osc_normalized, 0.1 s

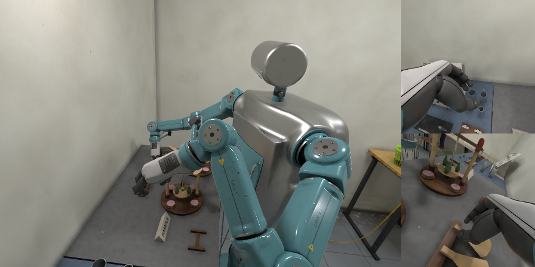R 363 -472 63, -22 9 -97, 38 92 0, 11, tips 15 28 124, 15 64 126, 6 44 75. L 460 131 428, 11 -46 -88, -97 -24 0, 31, tips 15 -23 125, 22 -69 125, 4 -70 125. Base. Camera 498 553 784, -31 -84 -44, -95 31 7

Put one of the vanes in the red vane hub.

[0.000, -0.003, -0.035, 0.000, 0.000, 0.000, 0.77, 0.000, 0.000, 0.000, 0.000, 0.000, 0.000, 0.000, 0.000, 0.000, 0.000, 0.000, 0.000, 0.000, 0.000, 0.000, 0.34, 0.000, 0.000, 0.000, 0.000, 0.000, 0.000, 0.000, 0.000, 0.000, 0.000, 0.000, 0.000]
